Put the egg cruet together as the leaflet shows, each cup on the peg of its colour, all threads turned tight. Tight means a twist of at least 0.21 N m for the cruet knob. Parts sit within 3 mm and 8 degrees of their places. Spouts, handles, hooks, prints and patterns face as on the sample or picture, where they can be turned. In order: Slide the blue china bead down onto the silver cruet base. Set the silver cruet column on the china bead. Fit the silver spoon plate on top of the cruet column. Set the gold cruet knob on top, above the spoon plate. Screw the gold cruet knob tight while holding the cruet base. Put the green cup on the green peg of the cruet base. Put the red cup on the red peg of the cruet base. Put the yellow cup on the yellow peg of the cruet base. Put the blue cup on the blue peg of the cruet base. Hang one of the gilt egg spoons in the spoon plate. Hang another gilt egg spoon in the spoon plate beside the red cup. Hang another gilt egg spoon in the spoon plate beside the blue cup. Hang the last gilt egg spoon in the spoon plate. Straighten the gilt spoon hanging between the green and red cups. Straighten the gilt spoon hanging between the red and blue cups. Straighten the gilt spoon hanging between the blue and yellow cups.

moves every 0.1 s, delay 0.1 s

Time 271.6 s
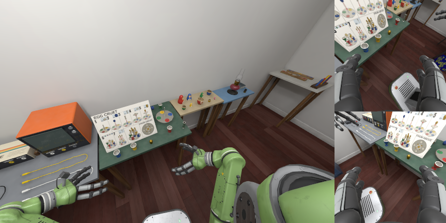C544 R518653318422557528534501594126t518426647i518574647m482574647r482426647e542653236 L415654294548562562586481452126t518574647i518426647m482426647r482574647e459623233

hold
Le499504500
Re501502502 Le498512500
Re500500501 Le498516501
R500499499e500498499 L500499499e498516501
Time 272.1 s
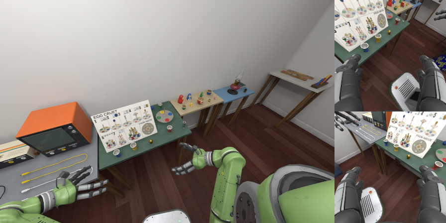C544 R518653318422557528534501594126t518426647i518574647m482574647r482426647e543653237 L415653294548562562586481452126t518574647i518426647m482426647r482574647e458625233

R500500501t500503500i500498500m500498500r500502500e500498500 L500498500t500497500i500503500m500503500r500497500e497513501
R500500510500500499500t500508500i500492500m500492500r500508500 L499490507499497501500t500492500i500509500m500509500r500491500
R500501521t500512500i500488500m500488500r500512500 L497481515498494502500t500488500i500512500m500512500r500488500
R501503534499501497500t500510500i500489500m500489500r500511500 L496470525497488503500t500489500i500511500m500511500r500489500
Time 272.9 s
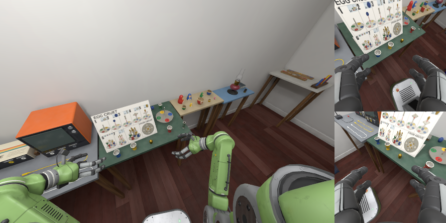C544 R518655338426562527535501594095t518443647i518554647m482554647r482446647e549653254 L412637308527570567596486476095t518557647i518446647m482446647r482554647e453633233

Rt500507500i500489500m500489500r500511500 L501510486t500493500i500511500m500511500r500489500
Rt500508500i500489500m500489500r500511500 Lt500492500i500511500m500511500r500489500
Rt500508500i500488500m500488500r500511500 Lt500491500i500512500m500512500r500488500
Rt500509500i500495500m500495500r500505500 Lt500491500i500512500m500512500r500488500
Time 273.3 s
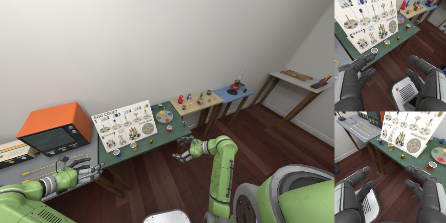C543 R518654332425560527535501594073t518451647i518541647m482541647r482459647e548653250 L413642304535567566593483468073t518548647i518459647m482459647r482541647e455632234

Rt500509500i500495500m500495500r500505500 Lt500491500i500512500m500512500r500488500
Rt500509500 Lt500492500i500512500m500512500r500488500
Rt500504500i500491499m500491499r500509499 Lt500489500i500507500m500507500r500493500
Rt500501500i500499500m500499500r500501500 Lt500488500i500506500m500506500r500494500
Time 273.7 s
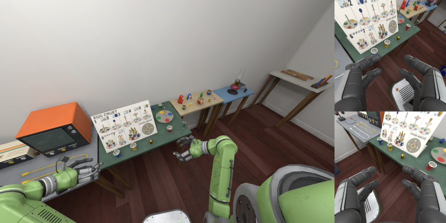C544 R518655331425560527535501594056t518462647i518535647m482535647r482465647e547653249 L413642304535567566593483468048t518538647i518473647m482473647r482527647e455632233

Rt500502500i500498500m500498500r500502500 Lt500487500i500504500m500504500r500496500
Rt500503500i500503500m500503500r500497500 Lt500498499i500505499m500505499r500495499
Lt500491497i500517495m500517495r500483495
R500500503 L499500503t500496500i500501500m500501500r500499500
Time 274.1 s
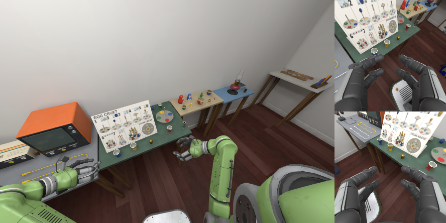C544 R518654331425560527535501594052t518465647i518533647m482533647r482467647e548653249 L413642304535567566593483468032t518527647i518479646m482479646r482521646e455632233

R500500514500500499500t500501500 L495502513499501501500t500490498i500510497m500510497r500490497
R500502527499501497500 L491506525497503503500t500500501i500492502m500492502r500508502
R500503542498501495500 L489510539495506506500
R499503552498502494500e505498528 L494512546493507508500e468507526
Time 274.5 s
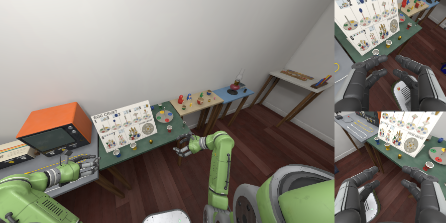C544 R518655340427562527535502594052t518466647i518534646m482534646r482466646e549653256 L411644312535570562593485465019t518520646i518484645m482484645r482516645e450633236

R499503556498502493500e505490551 L509513544492508510500
R500504556497502492500e503488554 L526514535491509512500
R501503556497502491500e501486554 L542514524489512514500
R501502553498503492500e499481548 L552512515488514516500
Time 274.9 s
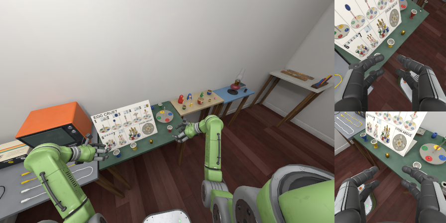C544 R518657363434571525537502593052t518466647i518534646m482534646r482466646e552649276 L417650327531582548589493454027t518522646i518479646m482479646r482521646e442636245

R501502547499503493500e498481541 L556512510487515516500
R501501539500502495500e498483533 L556512506487515514500
R500501529500501496500e498487524 L554513498488514511500e513486504
R499501519e499491515 L552513488489512509500e514484493
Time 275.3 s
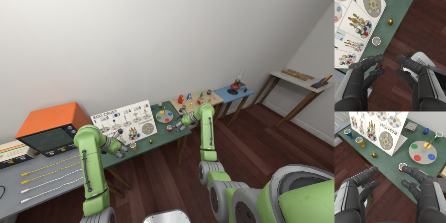C544 R518658382441577524539501592052t518466647i518534646m482534646r482466646e551641294 L439656331519595525577501437027t518522646i518478646m482478646r482522646e445634250

R500500510501501499500e499495509 L548512475492509507500
R501499504e500498503 L544510465495506505500e508495473
Re500499502 L538509458495506505500e504493468
R500499499 L535508455494506506500e500494471
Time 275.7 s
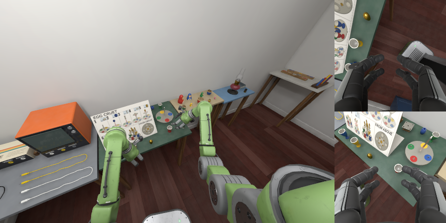C544 R518659386442578525540500592052t518466647i518534646m482534646r482466646e550638299 L459662320511599513569502428027t518522646i518478646m482478646r482522646e450630242

L533508454494506505500e497495474
L531508456494506504500
L528508460494505504500
L524506467495504503500
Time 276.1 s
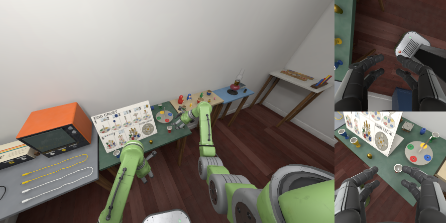C544 R518660387442578525540500592052t518466647i518534646m482534646r482466646e550639299 L473666301502600504562502422027t518522646i518478646m482478646r482522646e449629230

L518504475497503501500e494499493
L511503483498502500500
L506502489
L504500494
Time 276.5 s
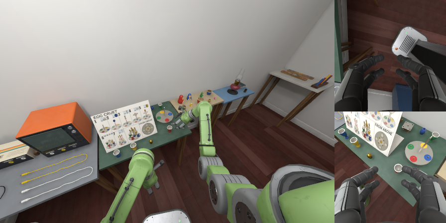C544 R518659387442578525540500592052t518466647i518534646m482534646r482466646e550638299 L479667292500600501559501419027t518522646i518478646m482478646r482522646e446627226

L502500497
R500499499
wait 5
R499499498
L500500498
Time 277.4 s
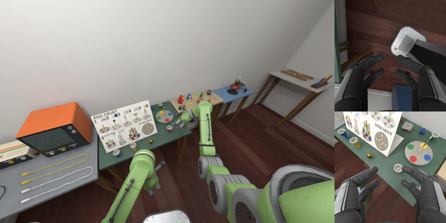C544 R518659387442578525540500592052t518466647i518534646m482534646r482466646e550638299 L480667291500600500559500419027t518522646i518478646m482478646r482522646e445626226

hold
hold
R500499499 L499499499
B503499501
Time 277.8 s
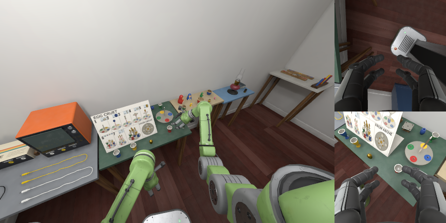C544 R518659387442578525540500592052t518466647i518534646m482534646r482466646e550638299 L480667291500600500559500419027t518522646i518478646m482478646r482522646e445626226

B509496504
B517493509
B525490513
B533487516
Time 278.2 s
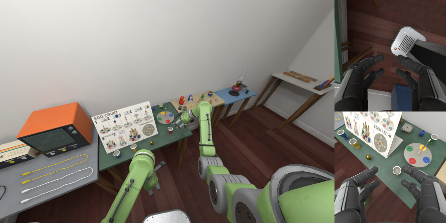C543 R518658388442577526540500592052t518466647i518534646m482534646r482466646e551638300 L480667292500600500559500419027t518522646i518478646m482478646r482522646e445626227

B540485519
R501501502 B546483522
B551481525
B554479527
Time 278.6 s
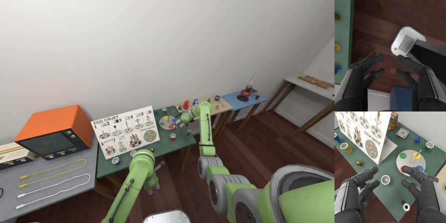C544 R518659387442577525540500592052t518466647i518534646m482534646r482466646e550638297 L480667291500600500559500419027t518522646i518478646m482478646r482522646e444626224

L500500499 B557478529
B558478529
B559478529
B558479528
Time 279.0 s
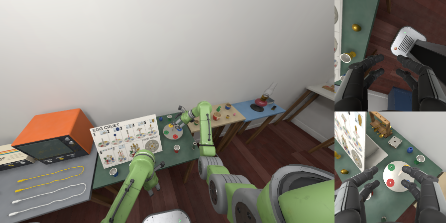C544 R518659387442578525540500592052t518466647i518534646m482534646r482466646e550638296 L480667291500600500559500419027t518522646i518478646m482478646r482522646e444626223

B556479527
B552480526
B547482524
B542484521
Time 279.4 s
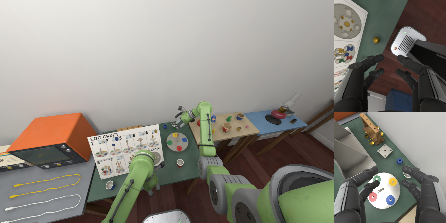C544 R518659386442578525540500592052t518466647i518534646m482534646r482466646e550638295 L480667290500600500559500419027t518522646i518478646m482478646r482522646e444626222

B536486517
L499499497500500500500 B529488514
B520492511
B512495507
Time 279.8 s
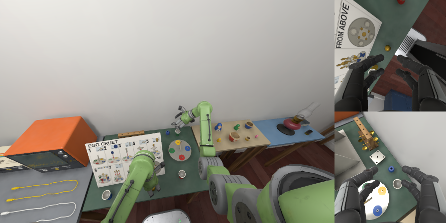C544 R518659386442578525540500592052t518466647i518534646m482534646r482466646e550638296 L480667290500600499559500419027t518522646i518478646m482478646r482522646e444626223

hold
hold
hold
hold
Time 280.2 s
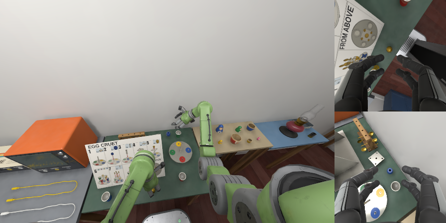C544 R518659386442577525540500592052t518466647i518534646m482534646r482466646e550639299 L480667290500600500559500419027t518522646i518478646m482478646r482522646e445626225

hold
hold
R500502500 L500502500
R500507498e500509500 L500508498e500509500
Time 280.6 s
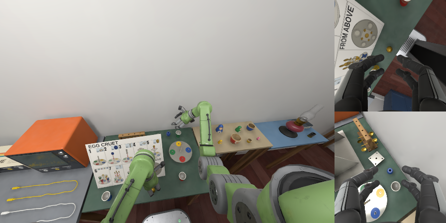C544 R518659387442578525540500592052t518466647i518534646m482534646r482466646e550638299 L480667291500600499559500419027t518522646i518478646m482478646r482522646e445626225

R500515497e500518500 L500516497e500517500
R500523498e500523500 L500523498e500523500
R500527500e500523499 L500527499e500525500
R500526500e500522499 L500526500e500525500
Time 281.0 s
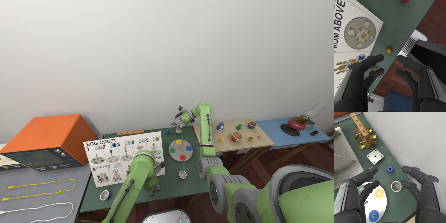C544 R518660387442577525540500592052t518466647i518534646m482534646r482466646e550637299 L480668291500600500559500419027t518522646i518478646m482478646r482522646e445625226

R500522499e500521500 L499522500e500522500
R500518499e500520501 L499519499e500520500
R499519498e500521500 L500520498e500521500
R499516498e500520501 L500517499e501520501
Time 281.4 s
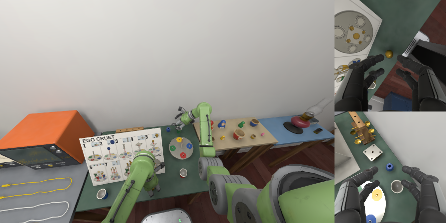C544 R518661387442578525540500592052t518466647i518534646m482534646r482466646e550638298 L480669290500600500559500419027t518522646i518478646m482478646r482522646e445626225

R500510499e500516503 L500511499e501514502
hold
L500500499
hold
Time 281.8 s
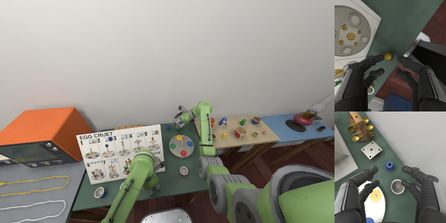C544 R518659387442578525540500592052t518466647i518534646m482534646r482466646e550638299 L480667291500600500559500419027t518522646i518478646m482478646r482522646e445626225

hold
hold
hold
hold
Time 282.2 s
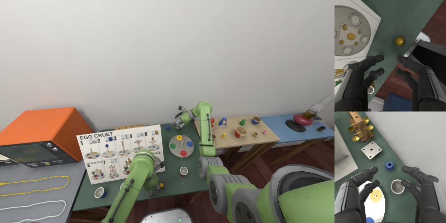C544 R518659387442578525540500592052t518466647i518534646m482534646r482466646e550638299 L480667291500600500559500419027t518522646i518478646m482478646r482522646e445626226

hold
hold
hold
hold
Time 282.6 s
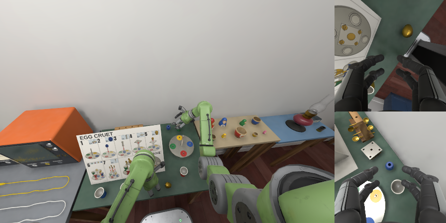C544 R518659387442578525540500592052t518466647i518534646m482534646r482466646e550638299 L480667291500600500559500419027t518522646i518478646m482478646r482522646e445626226

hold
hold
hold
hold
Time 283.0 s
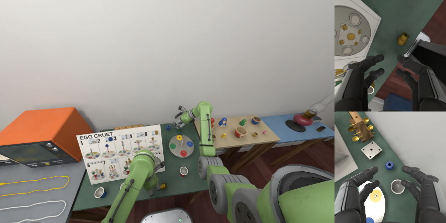C544 R518659387442578525540500592052t518466647i518534646m482534646r482466646e550638299 L480667291500600500559500419027t518522646i518478646m482478646r482522646e445626226

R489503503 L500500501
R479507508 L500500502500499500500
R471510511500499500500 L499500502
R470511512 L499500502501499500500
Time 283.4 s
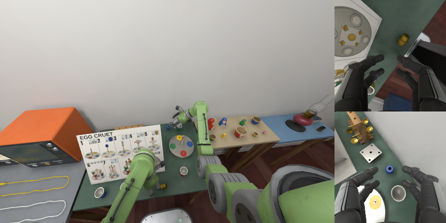C544 R512661389442578525540500592052t518466647i518534646m482534646r482466646e549638300 L480667291500600499560500420027t518522646i518478646m482478646r482522646e445626226

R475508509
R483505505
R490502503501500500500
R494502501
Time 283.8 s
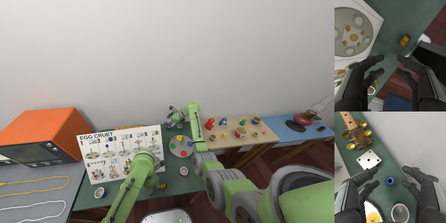C544 R503665393442578524539501592052t518466647i518534646m482534646r482466646e545636303 L480667292500600500560500420027t518522646i518478646m482478646r482522646e446626226

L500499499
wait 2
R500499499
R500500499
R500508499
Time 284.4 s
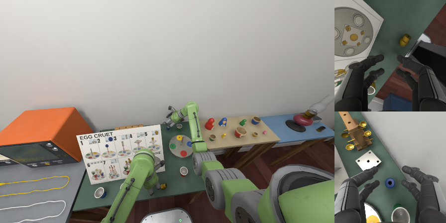C544 R502665393442578525539500592052t518466647i518534646m482534646r482466646e544636303 L480667292500600500560500420027t518522646i518478646m482478646r482522646e446626226

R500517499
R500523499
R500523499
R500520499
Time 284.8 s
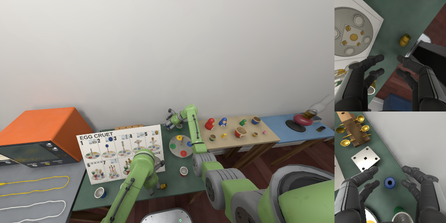C544 R502673393442577525539500592052t518466647i518534646m482534646r482466646e544637302 L480667292500600500560500420027t518522646i518478646m482478646r482522646e446626226

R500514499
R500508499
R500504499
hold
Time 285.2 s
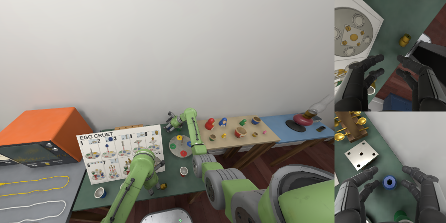C544 R502678393442577525539500592052t518466647i518534646m482534646r482466646e544637301 L480667292500600500560500420027t518522646i518478646m482478646r482522646e446626226

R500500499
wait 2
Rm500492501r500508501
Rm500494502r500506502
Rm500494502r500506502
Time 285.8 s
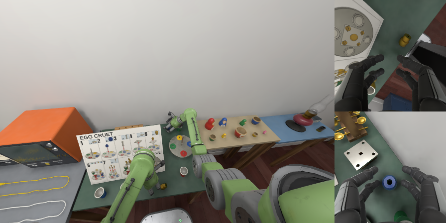C544 R502679393442578525539500592052t518466647i518534646m482531647r482469647e544637301 L480667292500600500560500420027t518522646i518478646m482478646r482522646e446626226

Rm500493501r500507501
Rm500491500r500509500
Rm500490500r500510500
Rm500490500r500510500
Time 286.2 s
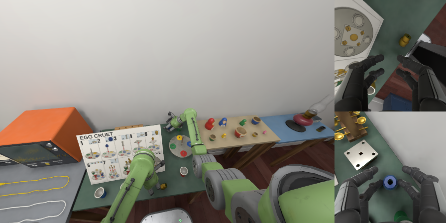C544 R502679393442578525539500592052t518466647i518534646m482525649r482475649e544637301 L480667292500600500560500420027t518522646i518478646m482478646r482522646e446626226

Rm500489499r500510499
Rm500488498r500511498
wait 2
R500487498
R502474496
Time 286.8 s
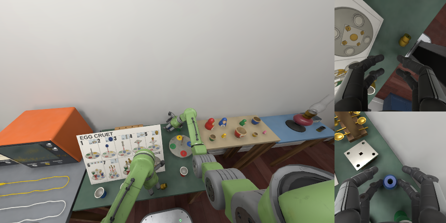C544 R502678394442578525539500592052t518466647i518534646m482524650r482476650e544637301 L480667292500600500560500420027t518522646i518478646m482478646r482522646e446626226

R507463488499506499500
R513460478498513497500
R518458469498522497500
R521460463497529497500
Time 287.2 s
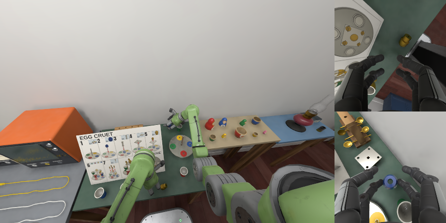C544 R505665389446579529547500588052t518466647i518534646m482524650r482476650e544640297 L480667292500600500560500420027t518522646i518478646m482478646r482522646e446626226

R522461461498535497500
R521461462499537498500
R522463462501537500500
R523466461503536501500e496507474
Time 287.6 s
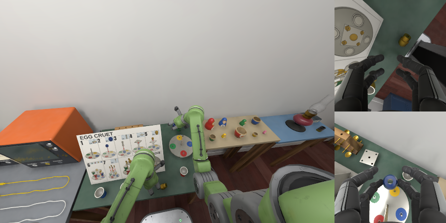C544 R515649374468581548583499556052t518466647i518534646m482524650r482476650e543645284 L480667292500600500560500420027t518522646i518478646m482478646r482522646e446626227

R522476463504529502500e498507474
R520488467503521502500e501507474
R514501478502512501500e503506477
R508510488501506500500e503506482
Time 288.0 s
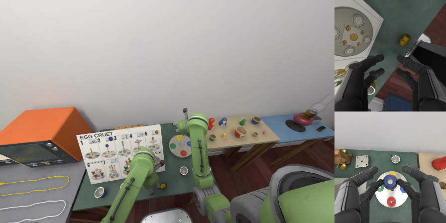C544 R524638360489578562598500518052t518466647i518534646m482524650r482476650e543648272 L480667292500600500560500420027t518522646i518478646m482478646r482522646e446626227

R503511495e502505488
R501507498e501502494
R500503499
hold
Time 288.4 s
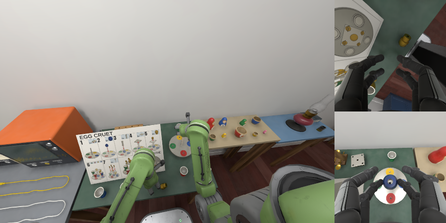C544 R527642357492577563599500512052t518466647i518534646m482524650r482476650e544649266 L480666292500600500560500420027t518522646i518478646m482478646r482522646e446626227

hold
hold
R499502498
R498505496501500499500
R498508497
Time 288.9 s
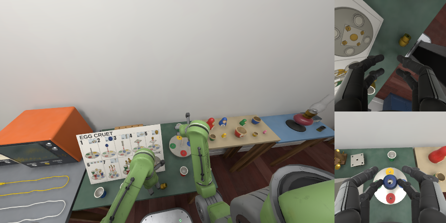C544 R527642356493577563599500512052t518466647i518534646m482524650r482476650e544650266 L480666292500600500560500420027t518522646i518478646m482478646r482522646e446626227

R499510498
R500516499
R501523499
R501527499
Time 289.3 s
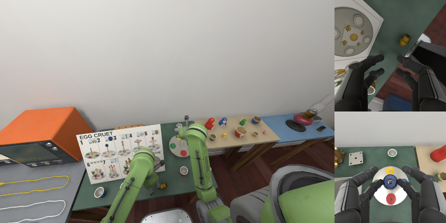C544 R526647356493577563599499512052t518466647i518534646m482524650r482476650e545651262 L480666292500600500560500420027t518522646i518478646m482478646r482522646e446626227

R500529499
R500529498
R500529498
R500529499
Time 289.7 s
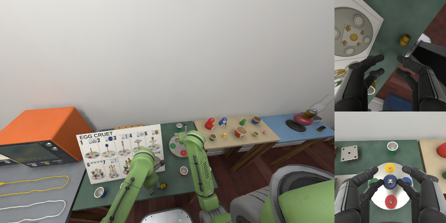C544 R526660356493577563599499512052t518466647i518534646m482524650r482476650e547653254 L480666292500600500560500420027t518522646i518478646m482478646r482522646e446626227

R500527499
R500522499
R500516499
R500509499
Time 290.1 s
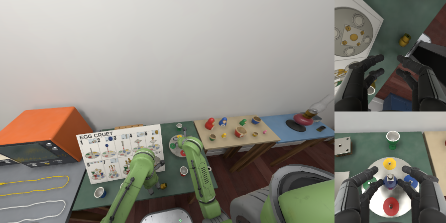C544 R526671356493577563599499512052t518466647i518534646m482524650r482476650e549654248 L480666292500600500560500420027t518522646i518478646m482478646r482522646e446626227

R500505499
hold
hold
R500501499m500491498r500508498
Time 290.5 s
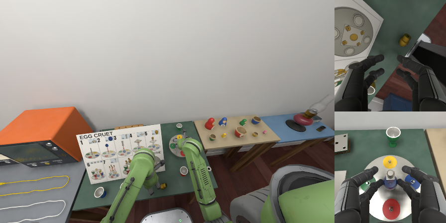C544 R526674356493577564599499512052t518466647i518534646m482524650r482476650e549654247 L480666292500600500560500420027t518522646i518478646m482478646r482522646e446626227

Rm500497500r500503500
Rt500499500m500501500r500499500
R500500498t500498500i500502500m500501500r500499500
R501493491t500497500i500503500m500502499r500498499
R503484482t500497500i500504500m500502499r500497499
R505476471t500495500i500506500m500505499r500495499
